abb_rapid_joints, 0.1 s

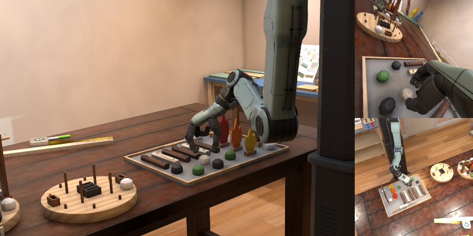R joints 34 3 104 34 -91 -63, 500 -138 975, 0 0 -100, 83 56 1, 40, tips 19 27 148, 31 86 150, 8 86 150, -13 48 80. Torso joints 832. Base. Camera -618 1059 1504, 70 -67 -25, -70 -71 -5
MoveAbsJ [34.3,3.1,103.7,34.4,-91.0,-63.0], vmax, fine, tool0;
g_MoveTo 40.0;
Set_thumb [19.2,26.8,148.1];
Set_index [30.7,86.1,149.6];
Set_middle [7.9,85.8,149.6];
Set_ring [-13.3,48.2,79.7];
Set_torso [831.5];
Set_base [0.0,0.0,0.0];

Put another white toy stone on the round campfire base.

MoveAbsJ [34.1,2.9,103.2,33.9,-90.2,-63.2], vmax, fine, tool0;
g_MoveTo 40.2;
Set_thumb [19.3,27.1,148.1];
Set_index [30.7,85.6,149.6];
Set_middle [7.9,85.0,149.5];
Set_ring [-13.4,48.4,79.6];
